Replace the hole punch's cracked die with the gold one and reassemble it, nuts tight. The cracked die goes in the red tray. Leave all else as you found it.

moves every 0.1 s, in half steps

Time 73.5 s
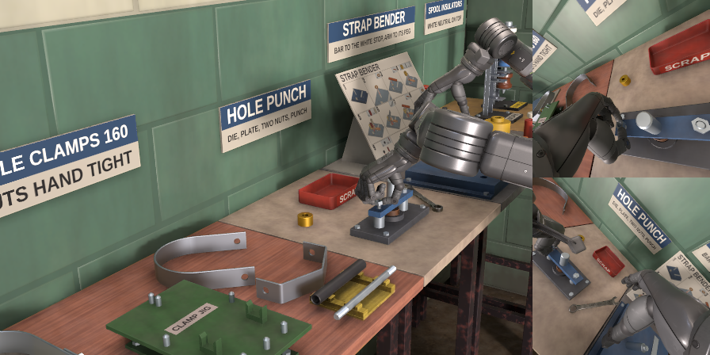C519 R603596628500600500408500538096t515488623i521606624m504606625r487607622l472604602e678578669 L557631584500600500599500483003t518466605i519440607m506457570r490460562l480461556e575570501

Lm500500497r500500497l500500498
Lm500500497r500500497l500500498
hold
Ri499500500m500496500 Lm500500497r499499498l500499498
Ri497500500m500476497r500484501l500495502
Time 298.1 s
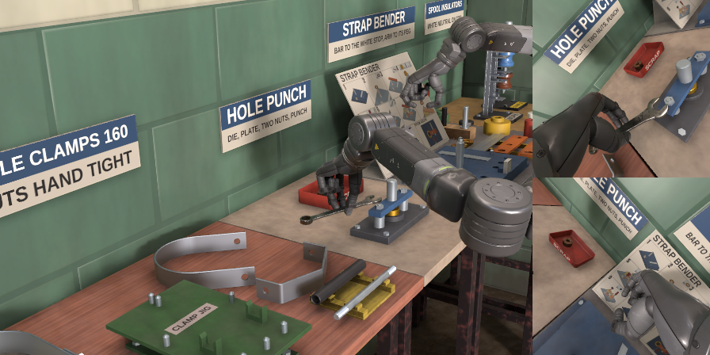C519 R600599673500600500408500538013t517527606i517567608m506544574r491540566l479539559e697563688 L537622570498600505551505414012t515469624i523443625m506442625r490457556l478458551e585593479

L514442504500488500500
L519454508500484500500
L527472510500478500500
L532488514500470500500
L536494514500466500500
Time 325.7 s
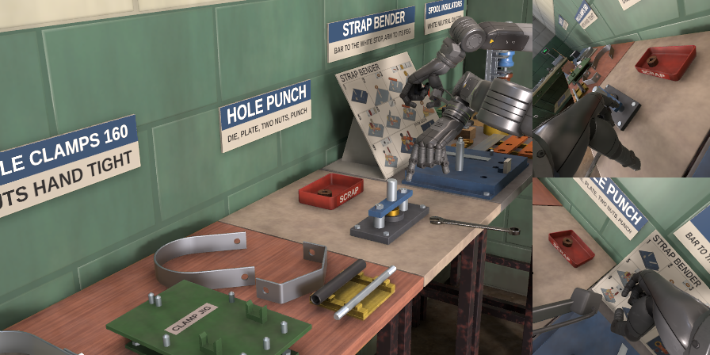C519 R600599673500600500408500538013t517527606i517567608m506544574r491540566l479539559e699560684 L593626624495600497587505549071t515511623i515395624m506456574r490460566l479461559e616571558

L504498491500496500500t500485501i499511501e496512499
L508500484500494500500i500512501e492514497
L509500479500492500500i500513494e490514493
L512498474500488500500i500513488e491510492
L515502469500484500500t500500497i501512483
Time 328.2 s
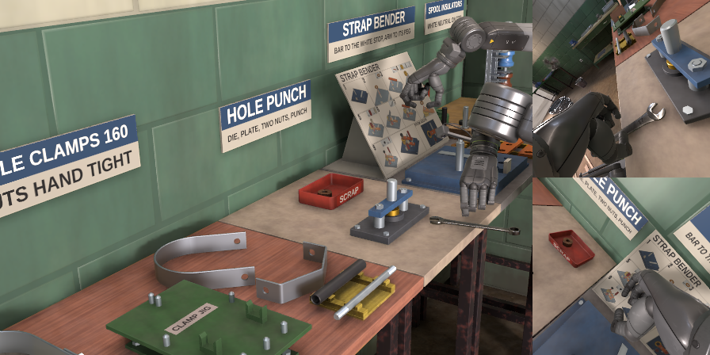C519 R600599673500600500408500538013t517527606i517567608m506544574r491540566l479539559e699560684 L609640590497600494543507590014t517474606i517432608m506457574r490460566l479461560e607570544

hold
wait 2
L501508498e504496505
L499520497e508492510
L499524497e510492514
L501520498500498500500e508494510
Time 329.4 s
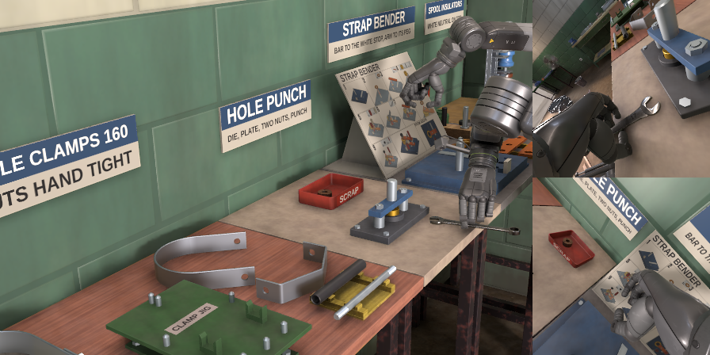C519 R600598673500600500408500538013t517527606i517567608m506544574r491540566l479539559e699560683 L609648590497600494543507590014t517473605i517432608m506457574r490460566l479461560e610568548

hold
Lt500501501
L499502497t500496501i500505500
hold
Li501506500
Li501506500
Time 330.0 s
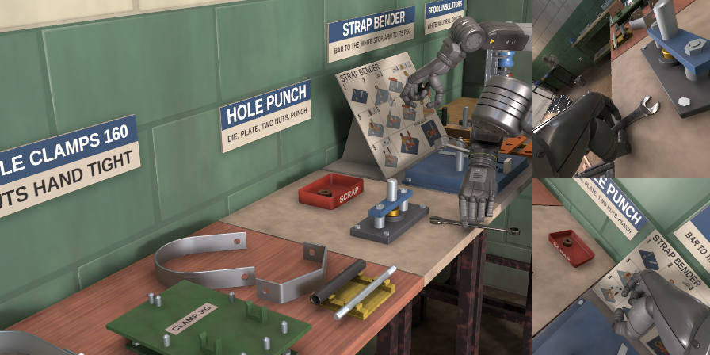C519 R600599673500600500408500538013t517527606i517567608m506544574r491540566l479539559e699560683 L609648590497600494543507590009t517470606i518437608m506457574r490460566l479461560e610568548

Lt501498501
hold
Lt501497501
Lt500499500i500503499r500500499
Lt501498499i501505498m500500498r500500498l500500498
Lm500500497r500500497
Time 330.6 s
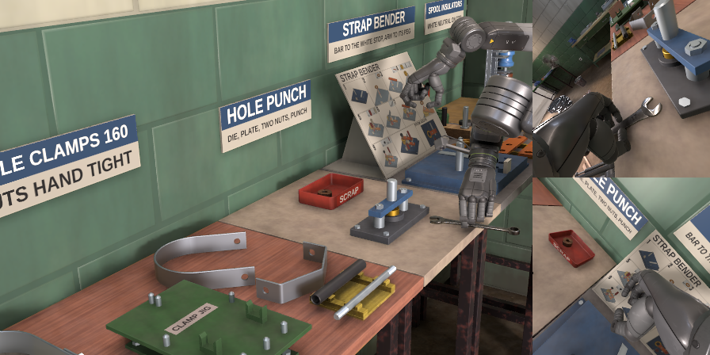C519 R600599673500600500408500538013t517527606i517567608m506544574r491540566l479539559e699560683 L609648590497600494543507590005t517468606i518441608m506457574r490460566l479461559e610568548

Lt501497499i501506498m500500497r500500497l500500497
Lm500500497
Lt500498499r500499498l500499498
hold
L502500497
L502494497
L502488497i501506497m500500499r500500499e494506494
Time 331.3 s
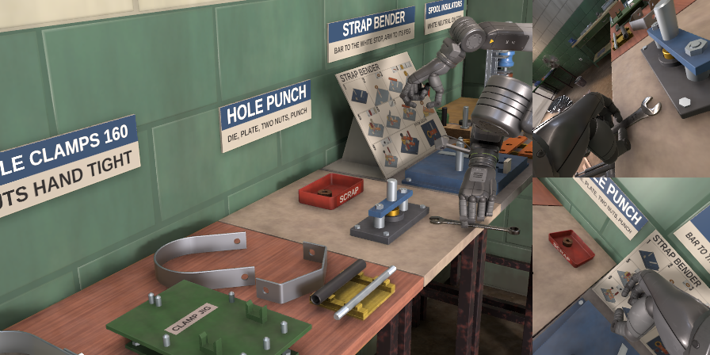C519 R600599673500600500408500538013t517527606i517567608m506544574r491540566l479539559e699560683 L609648590497600494543507590004t518468606i518441609m506456569r490459562l478460556e610568548

L501482496e493508493
L502480497t499497498m500500498r500499498l501500499e494504491
L501478498t499496498i501507496m500500497r500499498l500499498e499496494
L501484498r500500497e499498497
Lt499497498m500500497r500499497l500499498e500500500
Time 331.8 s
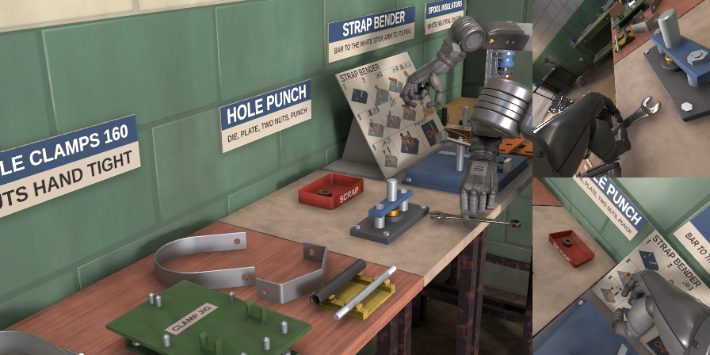C519 R600598673500600500408500538013t517527606i517567608m506544574r491540566l479539559e699560684 L609643590497600494543507590004t518468607i518441609m506456566r490459559l478459554e609568546

Li501506497m500499498l500499498
Lt499498498
Li501505497
L501496498l501501500
L501488498t499499498m500500501r499500501l501501501e497506498
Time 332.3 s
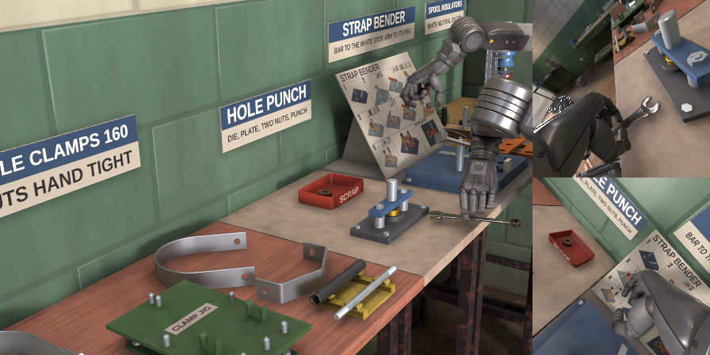C519 R600599673500600500408500538013t517527606i517567608m506544574r491540566l479539559e699560684 L609643590497600494543507590004t518468607i518441609m506456564r490458557l478458552e609568546

L500480500500502500500m500500502e495508497
L499472502500504500500e493512496
L498466506500506500500t499497498i501506496
L495464516500510500500t499495498i501508496m500500499r500500499l500500499e501504503
L493468526500514500500i502508495m500500498e503506509
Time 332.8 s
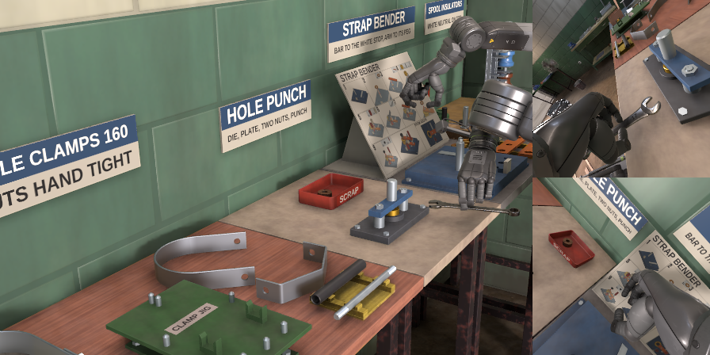C519 R600598673500600500408500538013t517527606i517567608m506544574r491540566l479539559e699560683 L608638591497600494545507589005t518468606i518441609m506456566r490458558l478459553e608569545

L486480536500520500500m500500497r500499498l500499498
L484490542500524500500e511508524
L482496550502530501500t499496497i501507496m500499499e510516525
L478498555502532501500t499497498i501506497e510522528
L475498560502536501500e510526528
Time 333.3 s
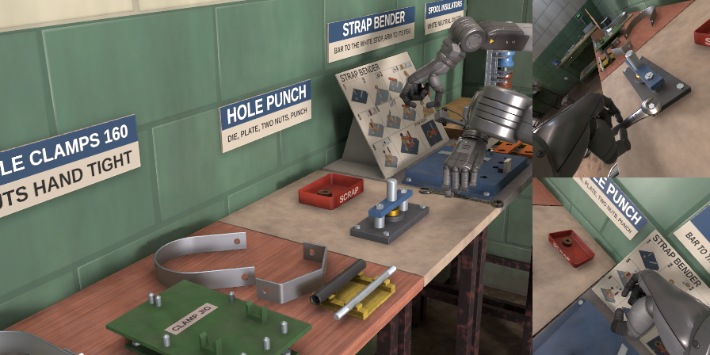C519 R600599673500600500408500538013t517527606i517567608m506544574r491540566l479539559e699560684 L603634604496600494565507576005t518468607i519441609m506455563r490457556l478458551e610573551

L475498565502538501500e513526532
L474500569500540500500e515526531
L473498571500540500500t499498498i500505497m500501501r500500501l501500501e518520531
L474496569502540501500l501501501e516522530
L476498563502538501500m500501502r500501501e514524526
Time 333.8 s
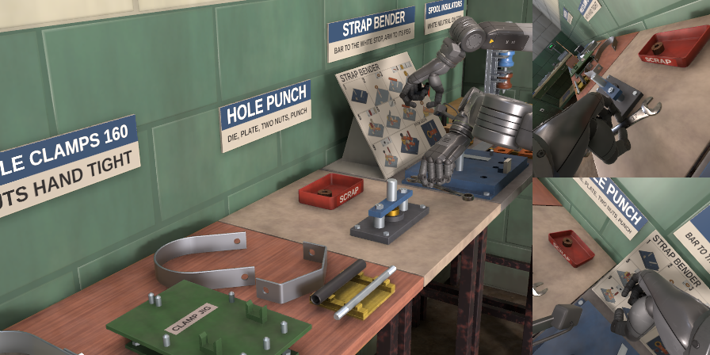C519 R600599673500600500408500538013t517527606i517567608m506544574r491540566l479539559e699560683 L597634621494600496586507550004t518468607i518441609m506455564r490457557l478458552e614578558

L476498559502534501500r500501501l500501501e515522524
L480498553502530501500e515524521
L483502548502528501500e514522519
L487510539503524499500e509526515
L490522522502514501500e505534508
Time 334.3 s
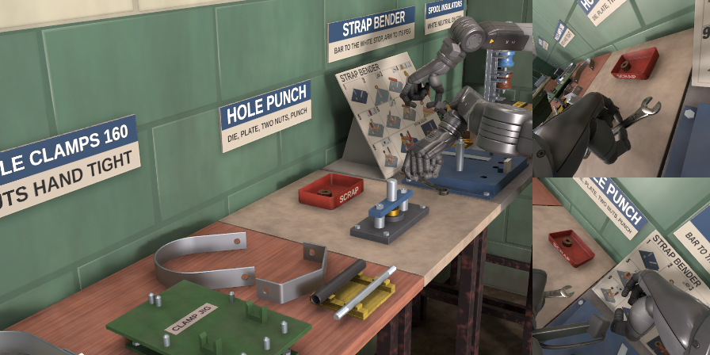C519 R600599673500600500408500538013t517527606i517567608m506544574r491540566l479539559e699560683 L592635634494600497596507528004t518468607i518441609m506456565r490458558l478459553e617584563

L497536508502506501500i501506497
L500540500502502501500
L501534498
L502528497
L502520497
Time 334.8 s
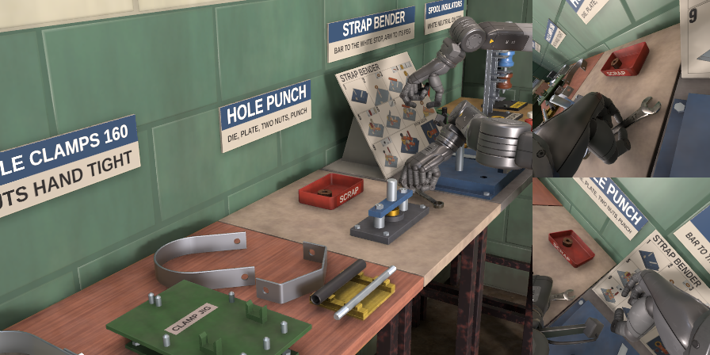C519 R600599673500600500408500538013t517527606i517567608m506544574r491540566l479539559e699560683 L591645636493600498597507524004t518468607i518441609m506456565r490458558l478459553e616591564

L501514498e502524501
L501510498e502524501
hold
L501502496
Lt498497498i501506497
Lm500499499r500499499l501499499
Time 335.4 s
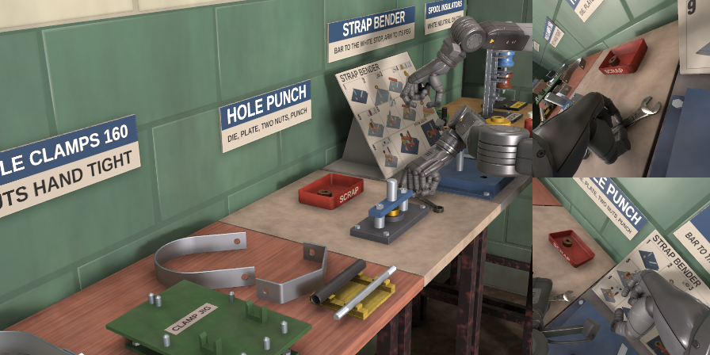C519 R600599673500600500408500538013t517527606i517567608m506544574r491540566l479539559e699560683 L591647637493600499597507524005t518468607i518441608m506455565r490458558l478459552e616595564

Li501507497m500499498r500499498
Lt499498499i500504499m500500499r500500499l500500499
Lt501500500i500501500m500501501r500501501l500501501
Lt500501500i500499500
Lt500502500i500498500l500500501
Lt500503501i500497500
Lt500504501i500497500
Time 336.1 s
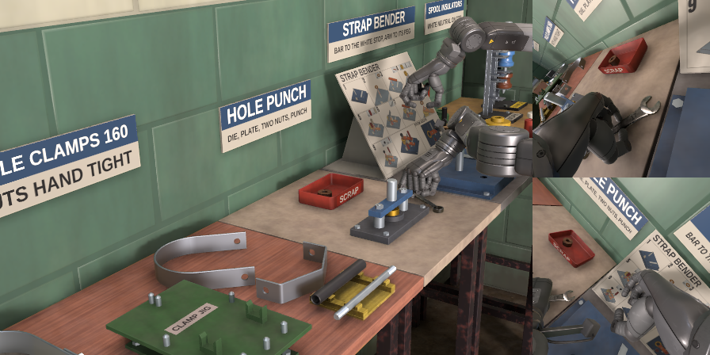C519 R600599673500600500408500538013t517527606i517567608m506544574r491540566l479539559e699560683 L591648636493600498597507524007t518469606i518439609m506456565r490458558l478459553e616595564

Lt499508501i499492499m500500503r500500502l500500502
Lt499509501i499494499m500500506r500500504
Lm500500506l501502503
Lt499505500m500500505r500500503l501502503
Lm500500504r500500502l501501504
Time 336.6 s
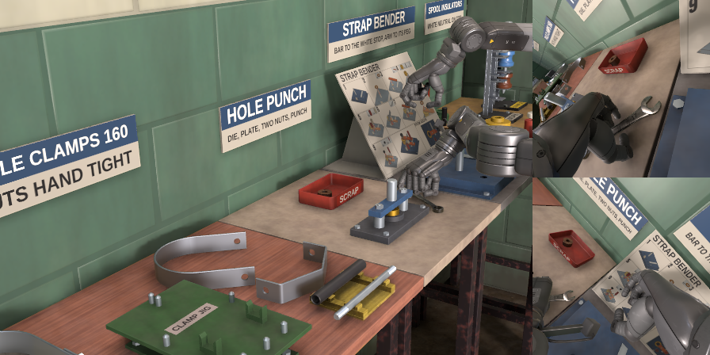C519 R600599673500600500408500538013t517527606i517567608m506544574r491540566l479539559e699560683 L591647636493600498597507524018t517478606i517432608m506456572r490459562l479461557e616595563

Lr500500502
L503492499t500501500r500500502
L504480498t500500501l500500501
L502464497t499507501i499492500r500501501
L502450494t499509503i499489501r500501501
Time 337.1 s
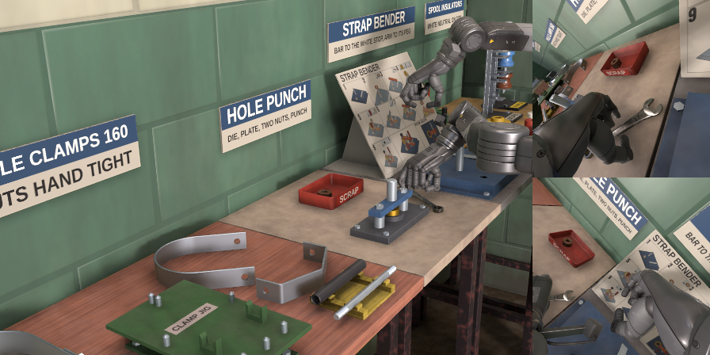C519 R600599673500600500408500538013t517527606i517567608m506544574r491540566l479539559e699560683 L591643636493600498597507524024t516482607i517428608m506456574r490459565l478461559e616593563

L506440487501500498500t499506501
L512430477501500496500i499495501
L515426469502500494500r500500501e485452476
L518420464502500494500e486432470
L518426464502500494500e491428470
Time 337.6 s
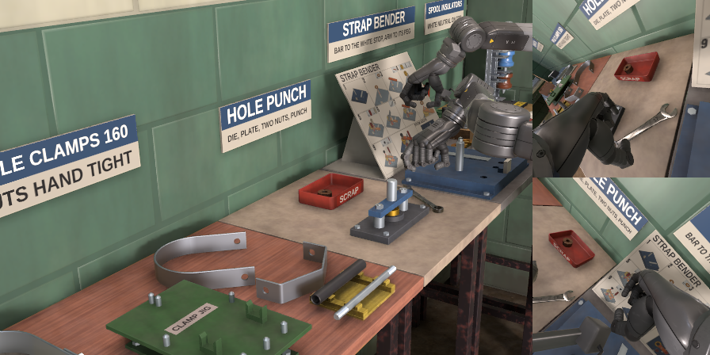C519 R600599673500600500408500538013t517527606i517567608m506544574r491540566l479539559e699560683 L594626630497600500597503524032t515486608i516421609m506456574r490460566l478461559e613582558

L518434469e496438473
L514446475501500496500e499456480
L510460480501500496500e503460485
L507472485e504470491
Le504484498
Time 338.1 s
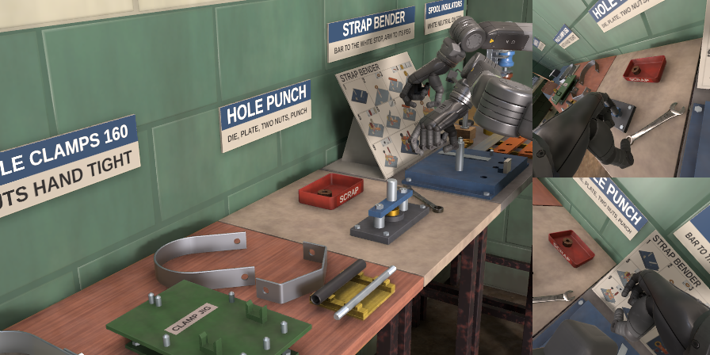C519 R600598673500600500408500538013t517527606i517567608m506544574r491540566l479539559e699560683 L597615626500600500597500524032t515486608i516421609m506456574r490460566l478461559e612570553

hold
hold
hold
hold
hold
hold
